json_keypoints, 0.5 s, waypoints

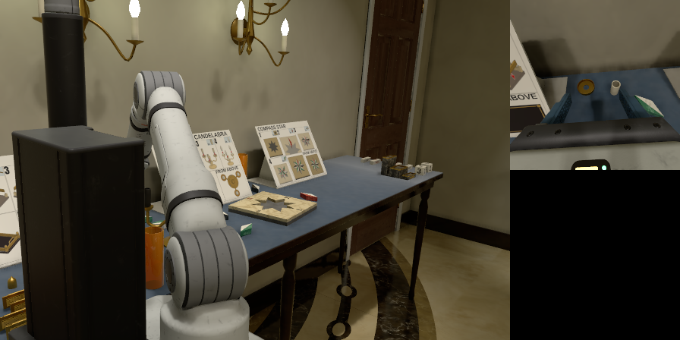R 338 752 919, 1 79 -62, 100 -1 1, 84. Base. Camera -403 -476 1333, 75 62 -23, 65 -76 4
{"arm": {"points": [336.3, 657.6, 993.3, 285.9, 752.3, 918.5, 389.8, 751.5, 919.6]}, "base": [0.0, 0.0, 0.000]}

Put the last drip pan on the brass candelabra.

{"arm": {"points": [306.6, 735.3, 900.6, 253.7, 829.5, 827.0, 357.5, 831.2, 827.8]}}
